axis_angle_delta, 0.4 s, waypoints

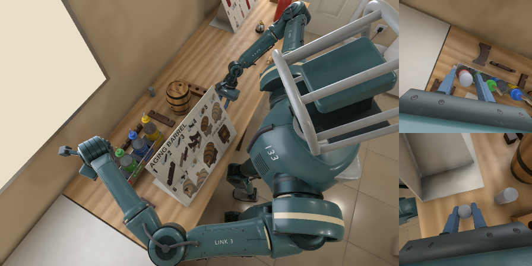R 260 -335 848, 24 46 -85, 88 -47 0, 27. L 656 89 1051, 37 -8 -93, -22 -97 -1, 45. Base. Camera 265 305 1766, 8 -47 -88, -99 -12 -3

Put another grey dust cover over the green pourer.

right position: 2.1 -1.4 7.3; rotation: -0.02 -0.02 -1.00 4.9; gripper: 0.0
left position: -1.9 2.0 5.6; rotation: 0.06 -0.30 0.95 2.1
base: 0.0 0.0 0.0
